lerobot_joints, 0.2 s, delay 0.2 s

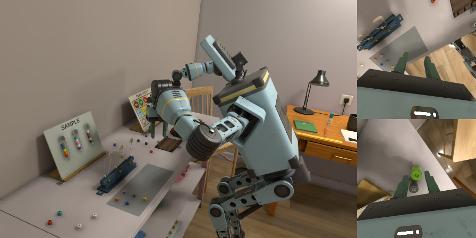R joints -32 141 50 77 114 -72 57, 613 -332 60, 0 -1 -100, -48 -88 1, 42. L joints 144 84 -86 121 -75 109 -5, 381 420 180, 0 0 -100, -70 -71 0, 42. Torso joints 302. Base. Camera -43 1348 677, 32 -87 -38, -92 -37 8
{"right_j1.pos": -31.7, "right_j2.pos": 141.1, "right_j3.pos": 49.6, "right_j4.pos": 77.4, "right_j5.pos": 114.3, "right_j6.pos": -72.0, "right_j7.pos": 56.7, "right_grip.pos": 38, "left_j1.pos": 143.9, "left_j2.pos": 84.1, "left_j3.pos": -86.0, "left_j4.pos": 121.2, "left_j5.pos": -75.5, "left_j6.pos": 109.3, "left_j7.pos": -5.2, "left_grip.pos": 38, "t1.pos": 301.6, "forward.pos": 0.0, "left.pos": 0.0, "turn_left.pos": 0.0}

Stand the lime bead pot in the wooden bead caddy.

{"right_j1.pos": -33.3, "right_j2.pos": 141.2, "right_j3.pos": 49.1, "right_j4.pos": 77.5, "right_j5.pos": 113.6, "right_j6.pos": -69.9, "right_j7.pos": 57.4, "right_grip.pos": 38, "left_j1.pos": 143.9, "left_j2.pos": 84.1, "left_j3.pos": -86.0, "left_j4.pos": 121.2, "left_j5.pos": -75.5, "left_j6.pos": 109.3, "left_j7.pos": -5.2, "left_grip.pos": 38, "t1.pos": 301.6, "forward.pos": 0.0, "left.pos": 0.0, "turn_left.pos": 0.0}
